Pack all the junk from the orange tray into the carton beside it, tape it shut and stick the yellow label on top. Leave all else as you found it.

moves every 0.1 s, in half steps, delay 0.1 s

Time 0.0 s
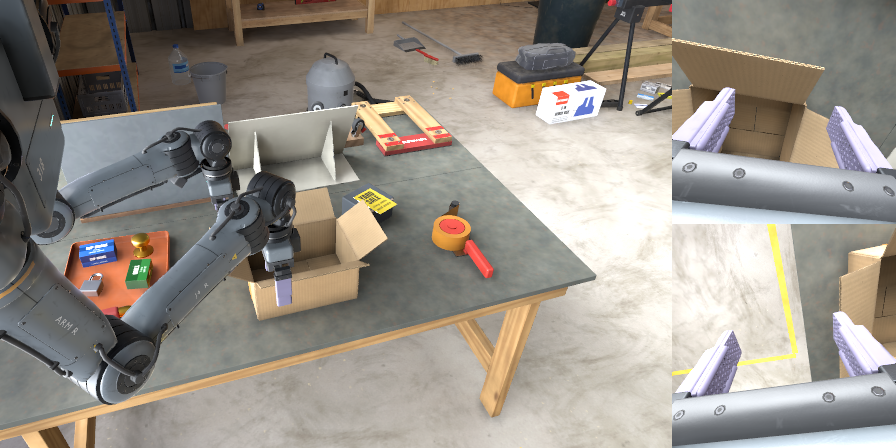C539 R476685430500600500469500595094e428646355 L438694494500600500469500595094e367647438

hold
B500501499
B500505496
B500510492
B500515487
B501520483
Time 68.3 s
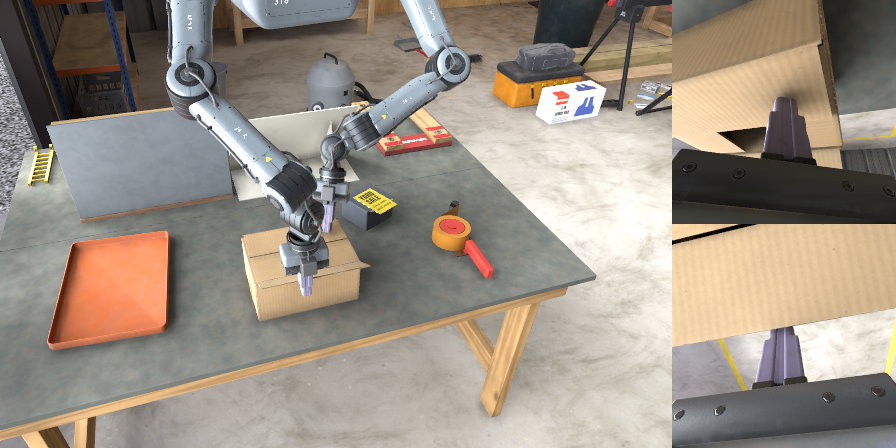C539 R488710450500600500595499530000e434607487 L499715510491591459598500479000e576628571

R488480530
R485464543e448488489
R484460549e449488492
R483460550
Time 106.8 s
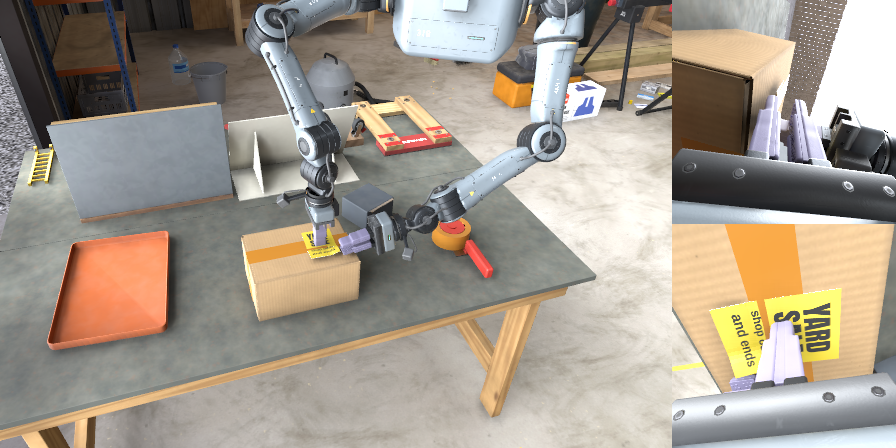C539 R495716500500600500469500595000e466598548 L510710490407518469483402495014e638663539

R500488500500500500535 L585466527499500502540e601492504
R500486500 L588460529499500502540
L586458528502500501540
L585458530502500501540
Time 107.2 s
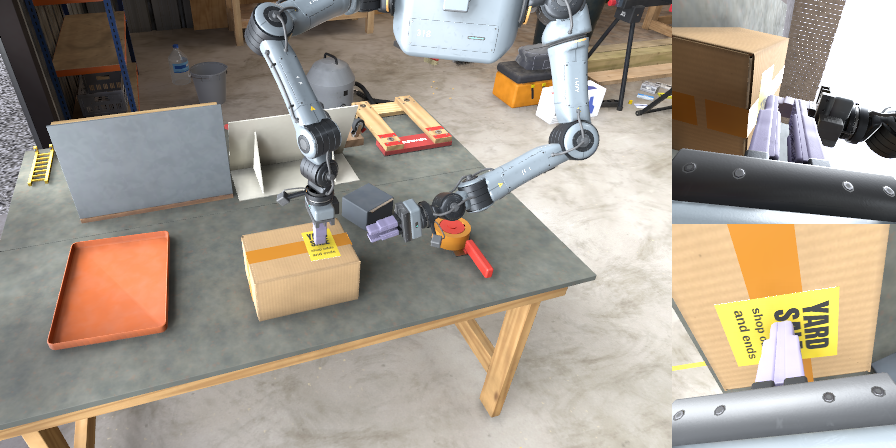C539 R495715500500600500469500595000e466597548 L528703496407518469483402495016e659662540

R502500501500500500525 L577460527499502502540
L547474515499502502540
R498502499 L514490504500500500540
R496512500
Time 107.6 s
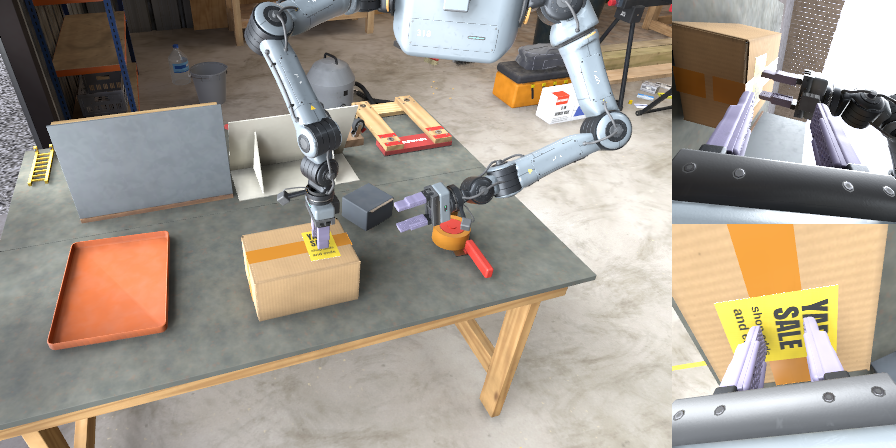C539 R495715500500600500469500595040e465597548 L544696501406518469483402495065e677656543

R499522502
R502518501
R503510499
R502498501
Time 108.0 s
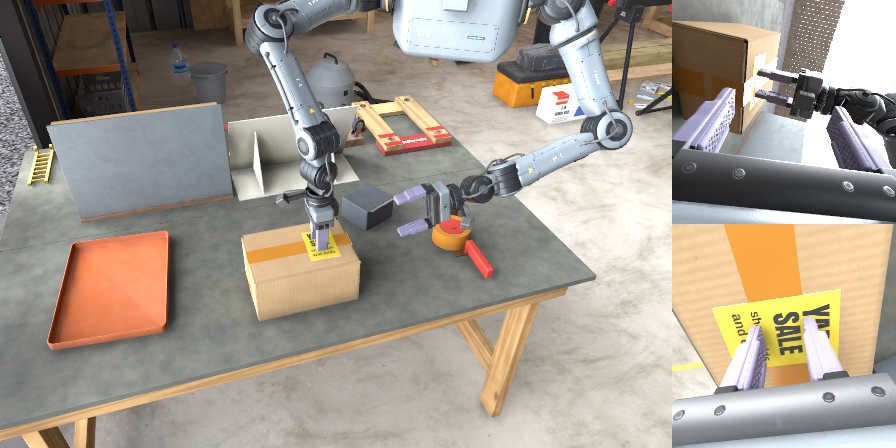C539 R495716500500600500469500595039e466599548 L543695501407518469483402494094e677656543

R502488501500500500540e498486499
R501486498500500500540
R499492497500500500540
R500498500500500500540
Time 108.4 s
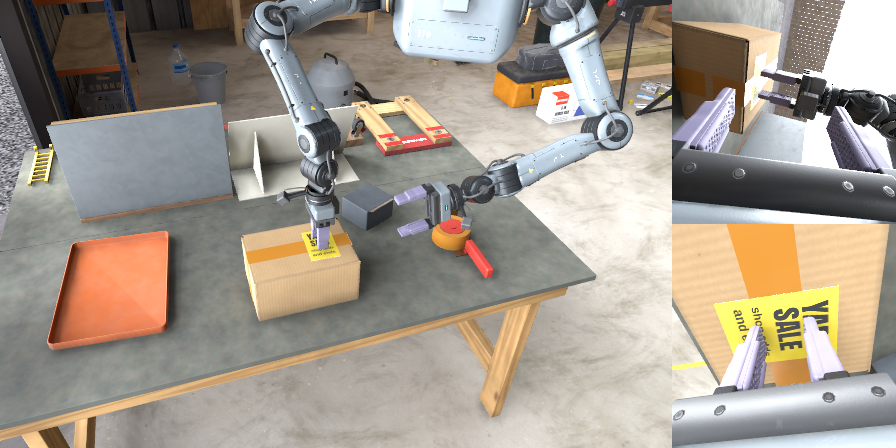C539 R495715500500600500469500595041e466597548 L543696501407518469483402494094e677657543

R500500500500500500529
hold
hold
hold
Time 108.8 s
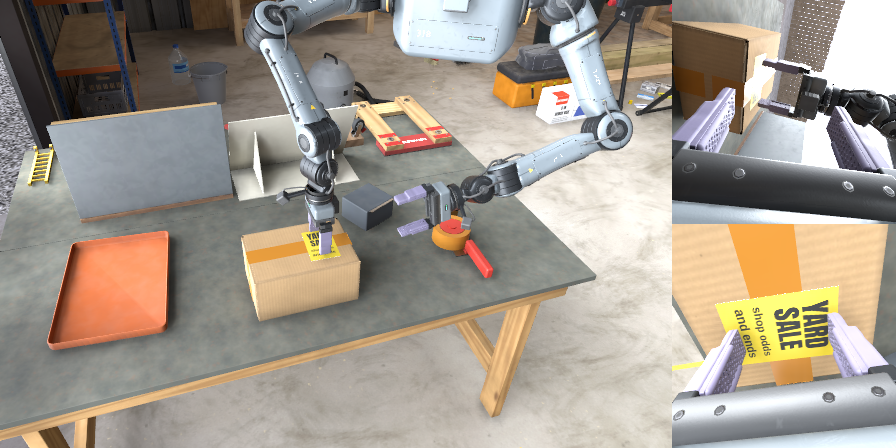C539 R495714500500600500469500595084e466597548 L543695501407518469483402494094e677657543

R500502500
R500508500
R500512500
R500514500
R500514500
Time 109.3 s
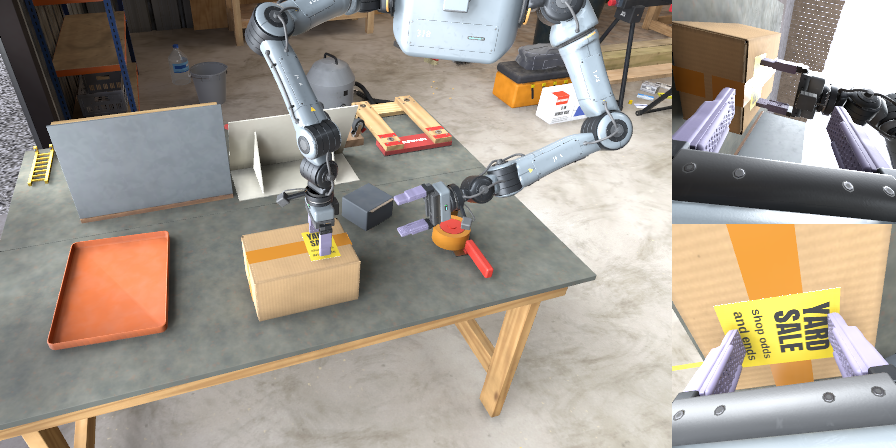C539 R495716500500600500469500595084e466598548 L543696501407518469483402494094e677657543

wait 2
R499512502
hold
R499492502
R499458502
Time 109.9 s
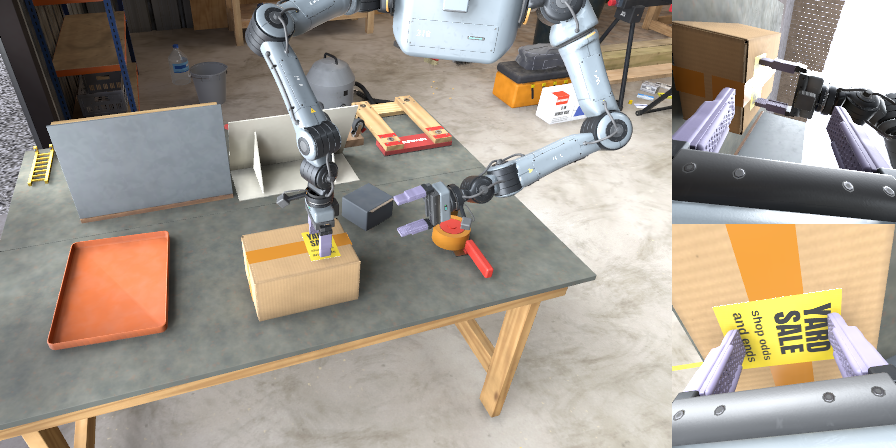C539 R495716500500600500469500595084e466598548 L543696501407518469483402494094e677657543

R496430500
R482424498500502500500
R462440500500506496510
R437464503502512489500e462476538
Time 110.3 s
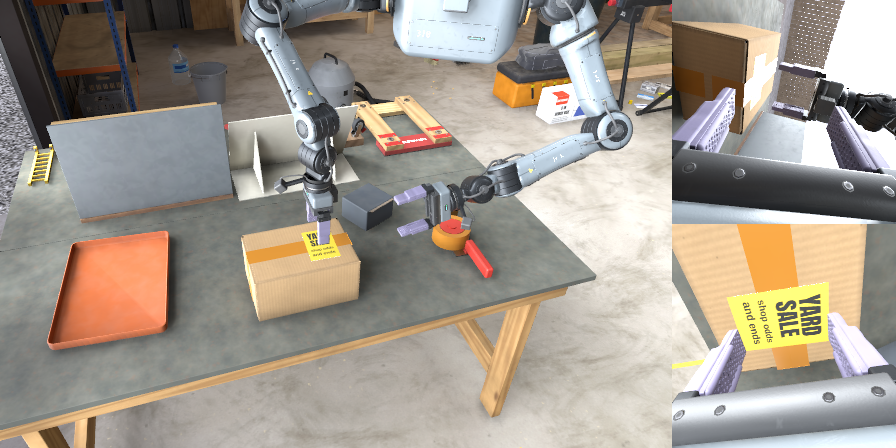C539 R493704500500600500470500595084e462591551 L543695501407518469483402494094e677657543

R412482504503516488500e463486540
R402488502503518488500e466498540
R400490501501518487500e466514543
R397492502501518487500e473516535
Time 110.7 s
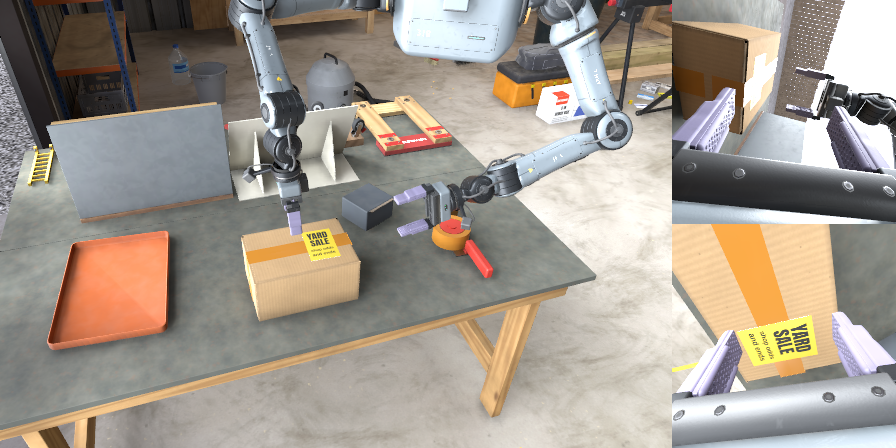C539 R476698501508600501481501598094e454588560 L543695501407518469483402494094e677656543

R395492505504518486500
R395490503501518487500
R396490501501518487500
R396492504503518488500
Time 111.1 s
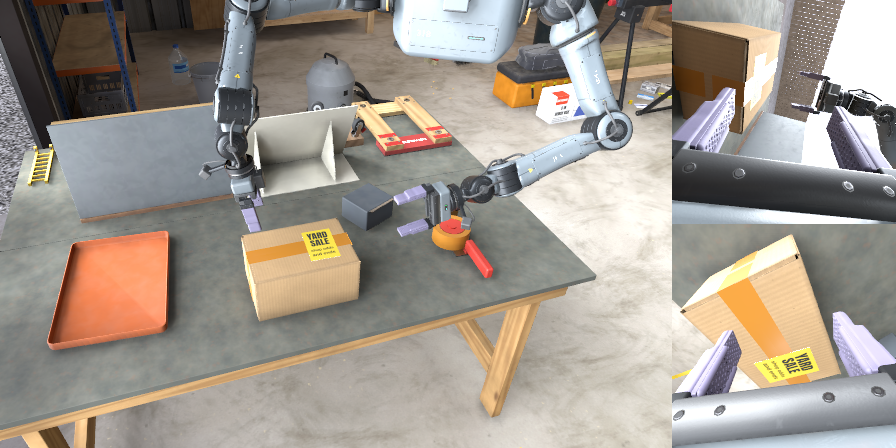C539 R453696501519598500494501600094e451591565 L543695501407518469483402494094e677657543

R422492501501514491500
R463496498
hold
hold
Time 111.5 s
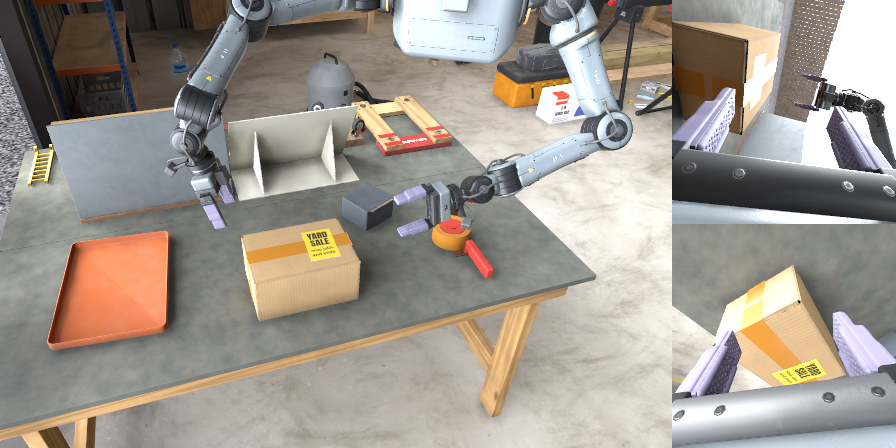C539 R437695502526597499504500600094e453594562 L543695501407518469483402494094e677656543

R500500500500500500500
L500500500
hold
hold
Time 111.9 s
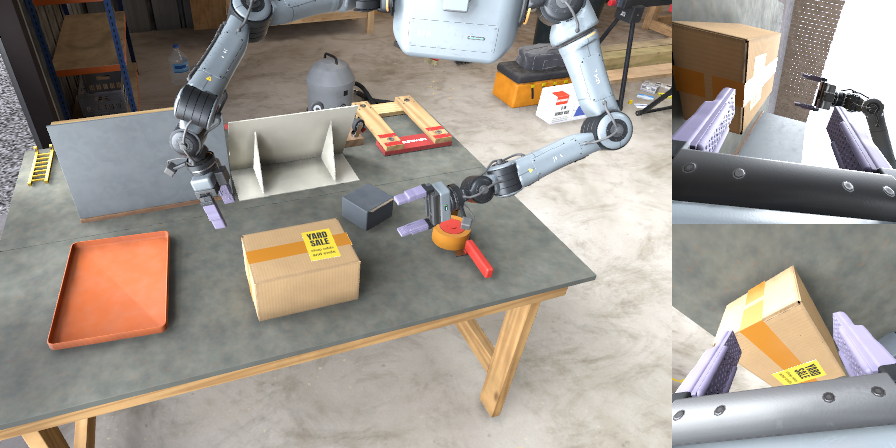C539 R437695502526597499504500600094e453594562 L543695501407518469483402494094e677657543

hold
hold
hold
hold
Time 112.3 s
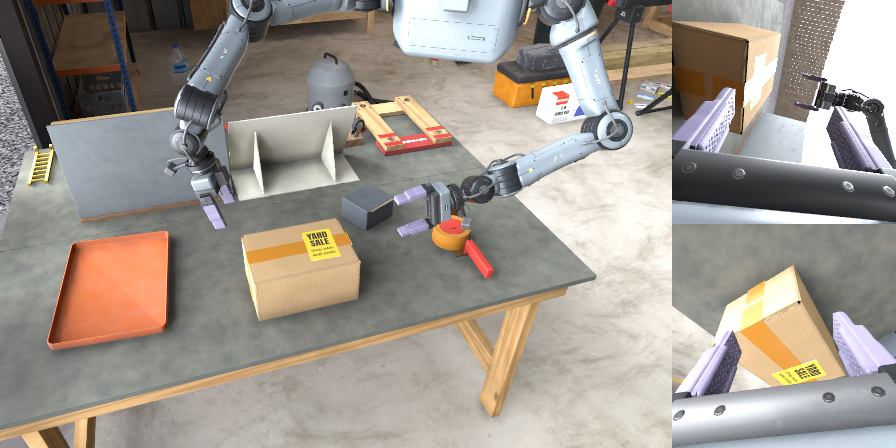C539 R437695502526597499504500600094e453594562 L543696501407518469483402494094e677656543

hold
hold
hold
hold
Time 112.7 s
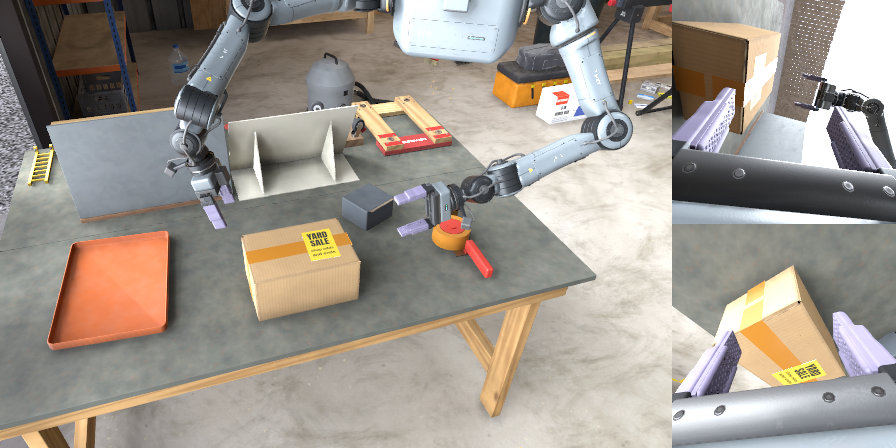C539 R437695502526597499504500600094e453594562 L543696501407518469483402494094e677656543

done
